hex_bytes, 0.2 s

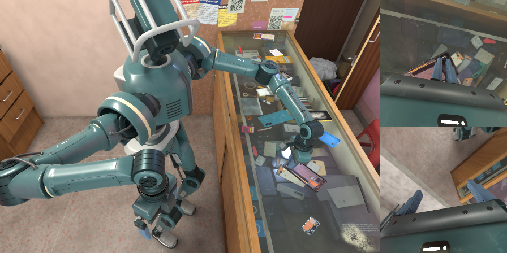R -88 621 287, 0 100 0, 49 0 87, 110. L 401 861 608, -9 100 1, 3 -1 100, 8. Base. Camera 882, -1 72 70, 100 2 0

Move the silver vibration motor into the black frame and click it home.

800800800800800800000800800800800800800FFF800800800
